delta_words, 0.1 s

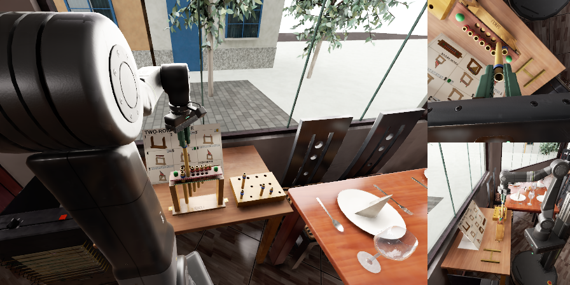R -104 357 497, 0 100 0, -56 0 -83, 14. Base. Camera 766, 0 59 81, 100 0 0

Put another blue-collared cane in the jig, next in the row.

R down 7 close 5 B500500500
